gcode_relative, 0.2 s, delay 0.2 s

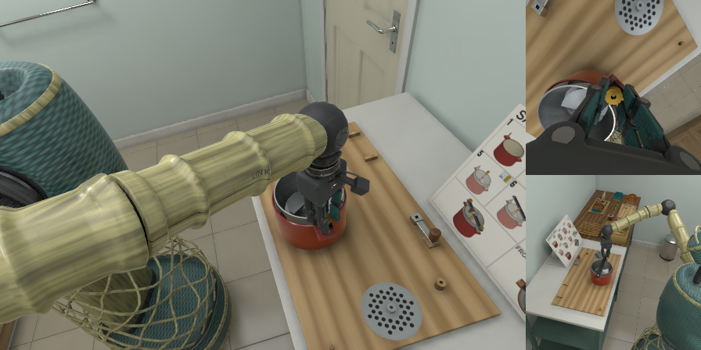R 738 -100 178, 0 1 -100, -62 -78 -1, 25. Camera 757 -513 747, -21 67 -72, 98 13 -16

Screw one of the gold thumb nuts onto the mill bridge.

G91 G1 X-0.3 Y-0.4 Z0.0 A-0.1 B0.0 C-24.0 S0.0
